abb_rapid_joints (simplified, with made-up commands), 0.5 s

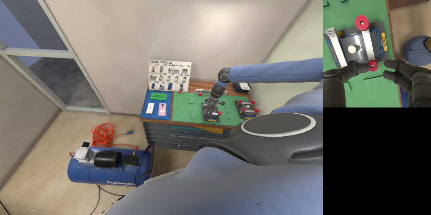R joints 40 89 -71 115 -62 -14 -19, 448 -632 83, 1 -1 -100, -66 75 -1, 33, tips 0 -30 161, 15 25 160, -15 25 160. Torso joints 929. Base. Head -28 52. Camera 120 -46 878, 54 -28 -79, -47 -88 0
MoveAbsJ [40.2,88.9,-71.1,114.8,-61.6,-14.0,-18.6], v10, fine, tool0;
g_MoveTo 32.7;
Set_thumb [0.0,-29.9,160.7];
Set_index [15.2,25.3,160.0];
Set_middle [-15.2,25.4,159.9];
Set_torso [929.5];
Set_base [0.0,0.0,0.0];
Set_head [-28.0,52.0];

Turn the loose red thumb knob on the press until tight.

MoveAbsJ [39.7,87.7,-71.1,112.0,-60.9,-13.6,-20.4], v50, fine, tool0;
g_MoveTo 31.4;
Set_thumb [0.0,-27.8,159.1];
Set_index [15.2,25.5,160.1];
Set_middle [-15.2,26.4,159.9];
Set_base [0.0,0.1,0.0];
Set_head [-27.9,52.0];
